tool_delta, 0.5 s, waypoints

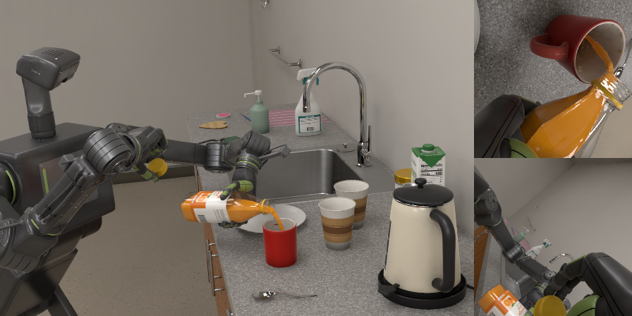R -199 398 1266, 30 78 54, 5 -58 81, 34, tips 14 23 124, 23 70 125, 6 73 125, -10 43 56, -22 41 51. L -60 570 1435, -55 2 -84, -17 -98 9, 49, tips 13 -15 124, 22 -81 125, 4 -77 130, -12 -83 121, -27 -86 110. Camera 696, -2 29 96, 100 7 0

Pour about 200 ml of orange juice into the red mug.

R501500499500499501485t500512497i499495499m500495499r500500500l501499501 L500502500500500499485t507450480i499529494m501534488r500506500l500501500
